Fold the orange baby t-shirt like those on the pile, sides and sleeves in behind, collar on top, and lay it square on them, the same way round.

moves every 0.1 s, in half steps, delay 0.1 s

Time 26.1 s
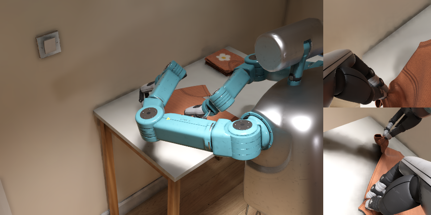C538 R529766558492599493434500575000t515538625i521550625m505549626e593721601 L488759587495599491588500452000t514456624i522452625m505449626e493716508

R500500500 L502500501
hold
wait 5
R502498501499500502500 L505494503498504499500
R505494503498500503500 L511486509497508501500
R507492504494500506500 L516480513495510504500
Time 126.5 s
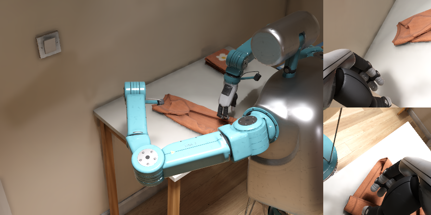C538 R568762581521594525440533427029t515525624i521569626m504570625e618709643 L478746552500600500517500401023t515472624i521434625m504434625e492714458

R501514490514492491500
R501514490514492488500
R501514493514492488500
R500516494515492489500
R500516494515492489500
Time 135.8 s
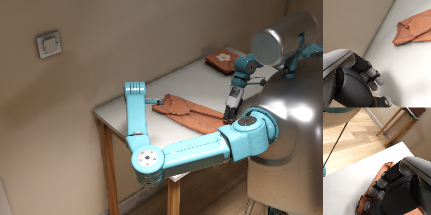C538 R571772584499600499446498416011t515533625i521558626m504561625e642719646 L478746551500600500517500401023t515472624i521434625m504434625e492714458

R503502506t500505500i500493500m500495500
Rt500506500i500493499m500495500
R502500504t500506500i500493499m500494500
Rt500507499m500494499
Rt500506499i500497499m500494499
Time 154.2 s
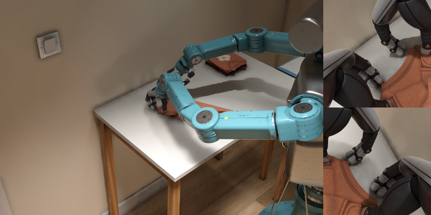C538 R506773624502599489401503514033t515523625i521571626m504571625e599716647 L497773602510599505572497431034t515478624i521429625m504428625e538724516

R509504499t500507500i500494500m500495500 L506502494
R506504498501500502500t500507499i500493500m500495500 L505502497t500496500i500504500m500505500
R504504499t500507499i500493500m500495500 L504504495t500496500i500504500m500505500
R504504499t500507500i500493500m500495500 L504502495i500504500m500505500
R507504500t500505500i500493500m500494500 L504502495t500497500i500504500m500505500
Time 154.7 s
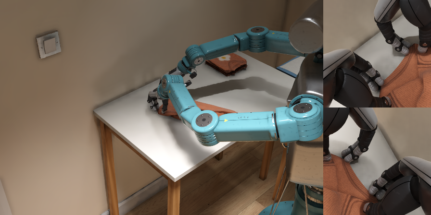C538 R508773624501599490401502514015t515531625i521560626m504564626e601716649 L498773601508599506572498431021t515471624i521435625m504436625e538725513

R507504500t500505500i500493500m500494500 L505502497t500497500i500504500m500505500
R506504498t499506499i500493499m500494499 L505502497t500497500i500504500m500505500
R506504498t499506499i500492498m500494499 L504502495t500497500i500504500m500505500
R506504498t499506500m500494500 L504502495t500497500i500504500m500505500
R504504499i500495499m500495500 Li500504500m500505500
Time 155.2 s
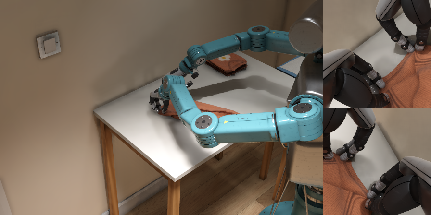C538 R510773624500599490401502514001t516538625i522552626m504555625e602716650 L499773599508599506572498431008t516465624i521441625m504444625e538726511

R503504501t500501500i499499500m500494500 L502502499t499498501i500504500m500505500
Rt500500499m500493499 Lt499498501i500505500m500505500
Rt500504499i499496499m500498499 Lt499497500i500505500m500505500
Rt501519493i499487495m501495496 Lt500495500i500505500m500505500
Rt503533485i498478490m501491494 Lt500495500i500505500
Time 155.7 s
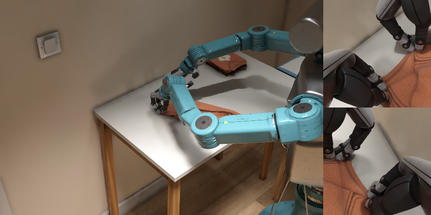C538 R510772624500599490401502514000t516538625i521551626m504551626e602716651 L499773599508599506572498431000t515462625i521448626m504451626e537726510

Rt505541477i496472485m501487492 Lt500495500i500505499
Lt500493499
Lt500492499
Lt500490496i499506498m501503498
Lt502475489i498516493m501508495
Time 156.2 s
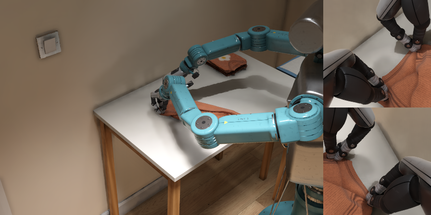C538 R510773624500599490401502514000t515544624i522546624m505551625e602716651 L499772599508599506572498431000t515460626i521450625m504453626e537726510

Rm500486492 Lt505463479i497525486m502512492
Lt506461477i497527485m502512493
Lt507463478
hold
hold
R501496502 L500494500
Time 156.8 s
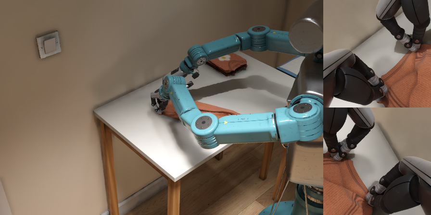C538 R510773624500599489401502514000t514544624i522546624m504551625e602716651 L499773599508599506572498431000t513454623i521452625m504456624e537726510

R503488501501500502500 L500486500
R502480499499500503500t507537479 L502478499501500502500
R503474498499500503500 L503474498502500503500
R505472497502500506500 L505472497505500504500i496526485
R506474498501500509500m502485492 L505472497506500506500
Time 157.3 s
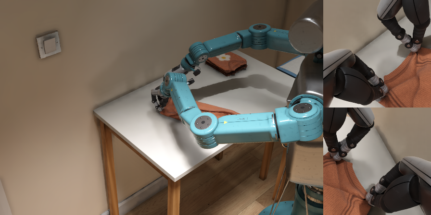C538 R511769624499599490401500514000t514545624i522547624m504552625e603714652 L500769599507599507572500431000t513454623i521452625m504456624e537724509

R508476497501500509500 L507476496507500507500e494490480
R507478496501500509500i496476486 L508478497506500506500
R505482497500500507500 L505482497505500504500
R505488497 L506488498504500502500
R504494499501500502500 L503496498502500503500
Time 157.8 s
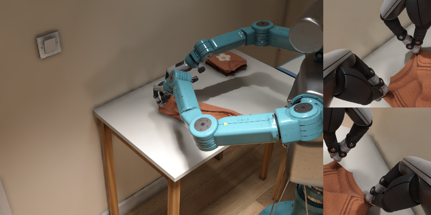C538 R512763623491599491401492514000t513546623i521546624m501552626e607713656 L501762598502599513572507431000t514454623i522452625m504456624e536723504

Lt502503501i499498500m500494501
hold
Lt501503501
Lt503478491i498517493m501504497
Lt505469484i497524489m501509495
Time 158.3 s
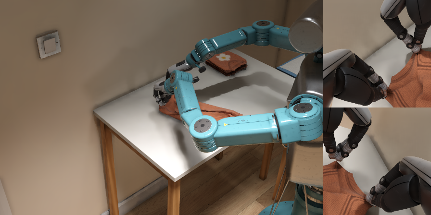C538 R513762623490599491401491514000t512546623i521546624m501552626e607712657 L502762598501599514572509431000t515456624i521447626m504452624e536723503

Lt504472485i498522489m501508495
Lt503487494i499514494m501503498
Lt503490496i498510496m501502499
Lt504481491i498517492m501505497
Lt504478490i499519491m501506497
Lt504480490
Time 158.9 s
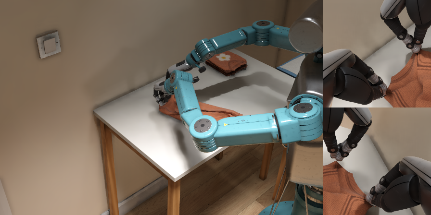C538 R513762623490599491401492514000t512546623i521546624m501552626e607712657 L502762598501599514572509431000t514453623i520447626m504452624e536723503

Lt504479489i498519491
hold
Lt504478489i497520491m500507496
Lt503477488i496519491
Lt503478489i496519491
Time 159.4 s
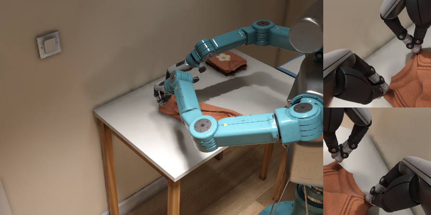C538 R513762623490599491401492514000t512546623i521546624m501552626e607712657 L502762598501599514572509431000t515452623i523449626m505452624e536723503

Lt503479490i497519491m499506497
Li498519491
Lt503481491i497517492
Lt503486494i497514494m501504498
Lt503487494i497512495m501504498
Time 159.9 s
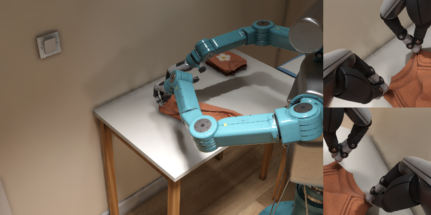C538 R513762623490599491401492514000t512546623i521546624m501552626e607712657 L502762598501599514572509431000t514451623i523449626m504452624e536723503

hold
Li496513494
Lt503486494
Lt503485493i497515493
Lt504483492i499517493m500505497
Li501519492
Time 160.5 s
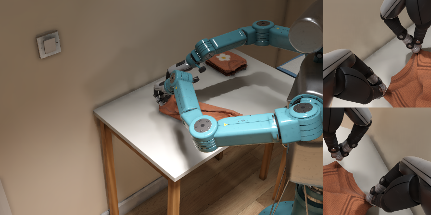C538 R513762623490599491401492514000t512546623i521546624m501552626e607712657 L502762598501599514572509431000t513452623i517446626m504452624e536723503

Li503519492
Lt504485493i503517493m501504498
hold
Lt504483492i500518492m501505497
Lt504480490i499520491
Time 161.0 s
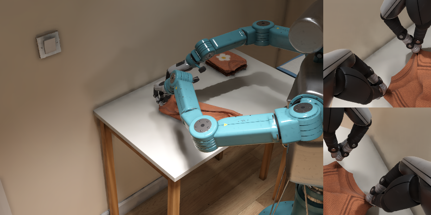C538 R513762623490599491401492514000t512546623i521546624m501552626e607712657 L502762598501599514572509431000t514452623i521447626m504452624e536723503

Lt504480490m501506497
Li495513494
Li496514493m501507496
Lt504483491i497513493m501506496
Lt504484492i498513494m501506497
Lt504480490i497514493m501507496
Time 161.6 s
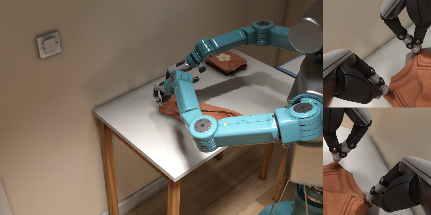C538 R513762623490599491401492514000t512546623i521545624m501552626e607712657 L502762598501599514572509431000t514449622i522453624m504451624e536723503

Lt505476486i497518490m501509495
Lt506478488i499517491
Lt506478488i498517491
Lt505474484i497519489m500511494
Lt505473484
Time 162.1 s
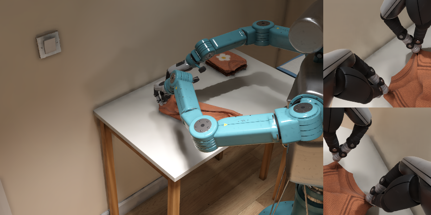C538 R513762623490599491401492514000t512546623i521545624m501552626e607712657 L502762598501599514572509431000t514449622i522453624m506450624e536723503

Lt505475486i497518490m500510495
Lt505481490i498514493m502508496
Lt505484492i498512494m503507497
Lt505485493i498512494m503506497
Lt505485492m502507497
Lt504482490i497514493m501508496
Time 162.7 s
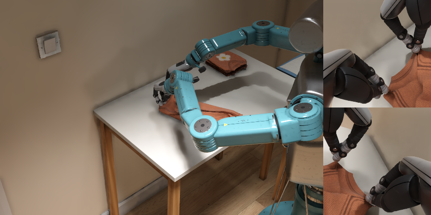C538 R513762623490599491401492514000t512546623i521545624m501552626e607712657 L502762598501599514572509431000t514448621i522453624m504451625e536723503

Li496513493
hold
Lt505481490i498515492
Lt505480489i497515492m501509495
hold
Lt505480489
hold
hold
hold
hold
hold
hold
Rt508536479
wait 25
R500496500498500501500 L497496502498500497500
R502492499499500503500 L494492502496500493500t504487493i498510495m501504497
R503490498499500503500 L492488503496500491500t502508500i500494500m500490500
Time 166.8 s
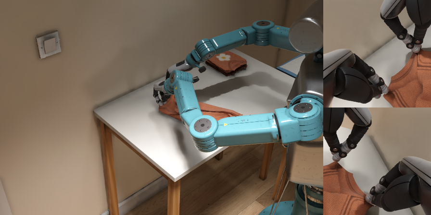C538 R513761623490599491401491514000t512546623i521545624m501552626e607712657 L501762598502599513572508431000t514448621i522453624m504451625e536723504

R503486498499500503500 L488488501495500489500t502523503i499477502m500482501
R504484499498500504500 L487486502491500487500t500530504i498472503m500478502
R506482498499500506500 L488482503490500485500t501532505i500480502m500484501
R508482497499500506500e509488510 L488482503492500484500i498490500m500491500
R508482497501498504500 L487482502492500484500
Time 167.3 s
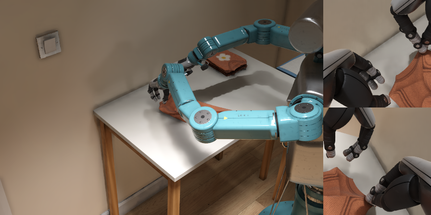C538 R514758622486599490402488514000t512546623i521545624m501552626e609711659 L499758598513599507572495431029t515473624i523429626m504429625e536718510

R508482497501500504500 L489482502490498482500
R508480497499500506500 L492482503489498481500
R509482496499500506500 L491482501488496482500
R509484496499500506500 L491484501489496483500
R509486496499500506500 L492488503492496484500
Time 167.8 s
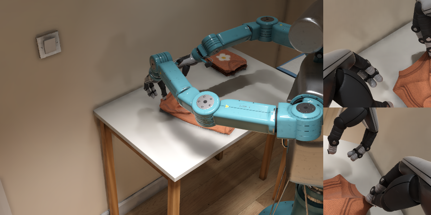C538 R516753621481598490402483514000t512546623i521545624m501552626e612709661 L497753598530595498571477433039t515480624i521426626m504426625e538711522

R508488497 L497490502493496486500
R505490497499500503500 L497492499493496490500
R503492498 L499494498494498494500
R503496498
L500498500499500498500
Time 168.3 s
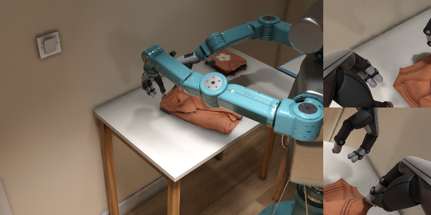C538 R517750620478597489403480514000t512546623i521545624m501552626e613709663 L496750598541591493569464437039t515480624i521426626m504426625e545702537

hold
hold
hold
R502496499501500502500 Le490508485
R505492497501500504500 L502498499503498501500e474518465
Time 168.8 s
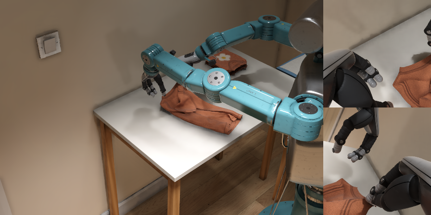C538 R518749620478597489403480514000t512546623i521545624m501552626e614709663 L496750598542591493569463438039t515480624i521426626m504426625e547701539

R509488496501500504500 L503496498
R512484492501498504500 L505492497506498501500
R516484492502500506500 L507494496506500501500
R516482492500500507500 L506494494507500500500
R518482490500500507500 L507490496507498500500
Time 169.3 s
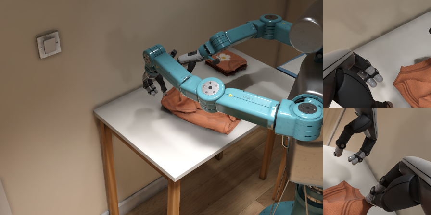C538 R520746619474596490404475513000t512546623i521545624m501552626e616709664 L497749598541591496570466437039t515480624i521426626m504426625e541705530

R519482489500500507500 L508490497507498500500
R519482489500500507500 L507492496507498500500
R519484489499500506500 L507492496506500501500
R518486488499498506500 L507492496506500501500
R516488492 L507494496506498501500
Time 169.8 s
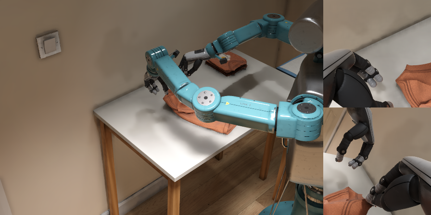C538 R525741616467594489406469513000t512546623i521545624m501552626e619709667 L499747597540592502571471436039t515480624i521426626m504426625e537708521

R513492494499500503500 L505496497504498499500
R510494493499500503500e505494504 L503496498
hold
R502498499 L500498500501500502500
hold
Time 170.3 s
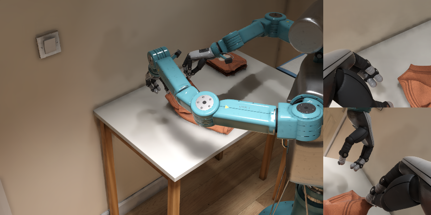C538 R528739614465593489407466513000t512546623i521545624m501552626e621708668 L500745596540592505572473436039t515480624i521426626m504426625e536709518

hold
hold
L499502506501500497500t500503501i500497500m500497500
L498504511t500507501i500493500m500493500
L500504517502500496500
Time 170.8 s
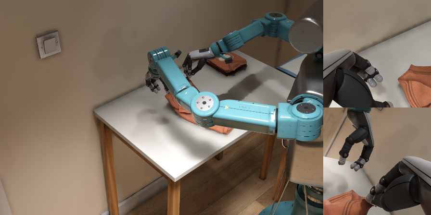C538 R528739614465593489407466513000t512546623i521545624m501552626e621708668 L500745597540592506572473436041t515481624i521425626m504425625e536709518

L499506520502500496500t500504500
L501510523501500494500
L501512523501500494500
L501514523503500493500
R500500500501500502500 L503516522503498493500
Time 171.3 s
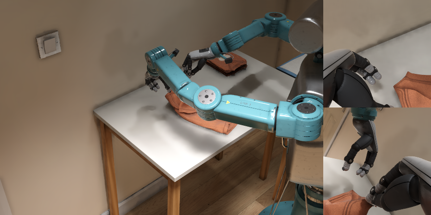C538 R528739614465593489407466513000t512546623i521545624m501552626e621708668 L500747602544590507570471435053t515487625i521419626m504419625e539708526

L507520522503498493500
L509520520503500493500
L511522517503500493500
L512522514503500493500
R500500500 L514524510
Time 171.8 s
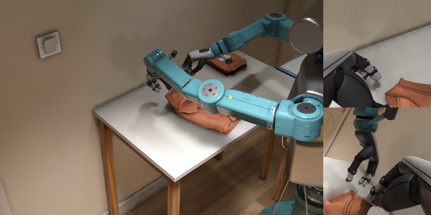C538 R528739614464593489407466513000t512546623i521545624m501552626e621708668 L502752608550586510569468435053t515487625i521419626m504419625e543708534

L514524507501500497500
L517524503
L517524500
L514522500
L514520500
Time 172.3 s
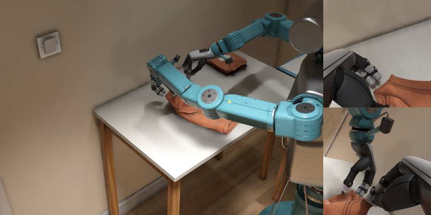C538 R528739614464593489407466513000t512546623i521545624m501552626e621708668 L507759609552585510568466435053t515487625i521419626m504419625e543714532

L513516498
L512514497
L506508498
hold
hold
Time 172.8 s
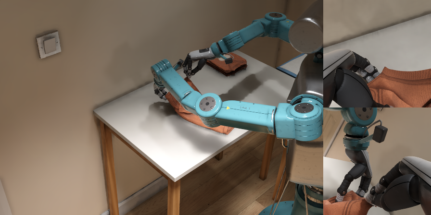C538 R528739614464593489407466513000t512546623i521545624m501552626e621708668 L510763609552585510568466435053t515487625i521419626m504419625e542718528

hold
Lt500496500i500503500m500503500
Lt500494500i500505500m500505500
Li500505500m500505500
Lt500495500i500506500m500505500
Lt500496500i500506500m500505500
